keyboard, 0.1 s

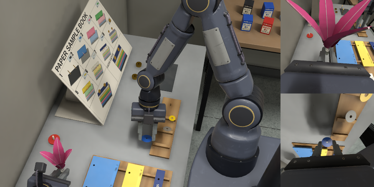R 21 1071 681, -5 92 -38, 100 4 -4, 35. L -238 1030 527, 22 57 79, 96 0 -27, 12. Base. Camera 1134, 0 78 63, 100 0 0

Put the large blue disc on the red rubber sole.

R> a21 r2 s2 i1 q4 x2 L> x12
